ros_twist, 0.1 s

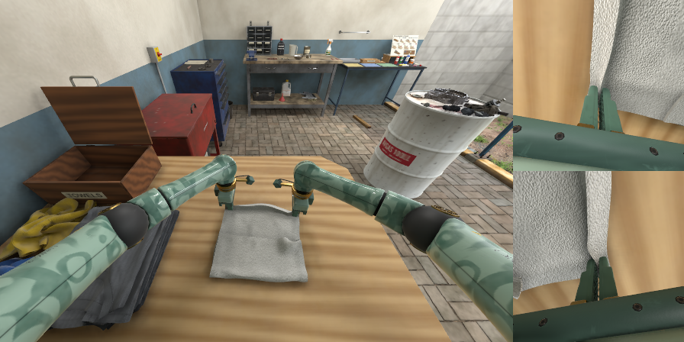R 536 -151 821, 2 2 -100, 99 -14 2, 4. L 566 104 821, 1 0 -100, -100 4 -1, 4. Base. Head 0 42. Camera 148 0 1387, 74 0 -67, 0 -100 0

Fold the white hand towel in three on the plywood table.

right_twist: {linear: {x: -0.034, y: 0.000, z: 0.069}, angular: {x: 0.00, y: -0.15, z: 0.01}}
right_gripper: {position: 0.000}
left_twist: {linear: {x: -0.032, y: 0.000, z: 0.079}, angular: {x: 0.01, y: -0.11, z: 0.05}}
left_gripper: {position: 0.000}
cmd_vel: {linear: {x: 0.000, y: 0.000}, angular: {z: 0.00}}
head: {pan: 0.00, tilt: 0.00}
